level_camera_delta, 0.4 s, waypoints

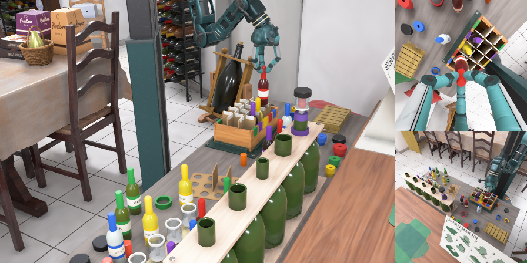R 215 495 1482, 0 100 0, -91 0 41, 11, tips 0 -14 151, 12 7 152, -12 7 151. Base. Camera 751, -2 44 90, 100 4 0

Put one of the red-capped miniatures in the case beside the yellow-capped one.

R499553500500500500499t500521488i474484481m526484481
